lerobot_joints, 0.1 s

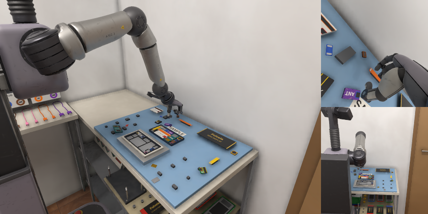R joints 111 -3 3 91 12 18 -9, 564 -108 48, 1 1 -100, 100 1 1, 20, tips 14 16 91, 14 62 91, 6 36 62, -8 34 55. Torso joints 795. Base. Camera -28 -756 486, 56 72 -40, 78 -62 -2
{"j1.pos": 110.7, "j2.pos": -3.4, "j3.pos": 3.5, "j4.pos": 91.2, "j5.pos": 12.1, "j6.pos": 18.5, "j7.pos": -9.3, "grip.pos": 25, "thumb_x.pos": 13.7, "thumb_y.pos": 16.2, "thumb_z.pos": 90.9, "index_x.pos": 13.6, "index_y.pos": 62.1, "index_z.pos": 91.2, "middle_x.pos": 5.7, "middle_y.pos": 36.2, "middle_z.pos": 62.5, "ring_x.pos": -8.2, "ring_y.pos": 33.7, "ring_z.pos": 55.4, "t1.pos": 794.7, "forward.pos": 0.0, "left.pos": 0.0, "turn_left.pos": 0.0}

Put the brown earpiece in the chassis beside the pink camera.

{"j1.pos": 104.4, "j2.pos": -3.3, "j3.pos": 6.7, "j4.pos": 73.1, "j5.pos": 6.8, "j6.pos": 5.5, "j7.pos": -14.7, "grip.pos": 25, "thumb_x.pos": 13.7, "thumb_y.pos": 16.0, "thumb_z.pos": 90.9, "index_x.pos": 13.5, "index_y.pos": 61.8, "index_z.pos": 91.2, "middle_x.pos": 5.7, "middle_y.pos": 36.2, "middle_z.pos": 62.6, "ring_x.pos": -8.2, "ring_y.pos": 33.7, "ring_z.pos": 55.5, "t1.pos": 794.7, "forward.pos": -0.1, "left.pos": 0.1, "turn_left.pos": 0.0}
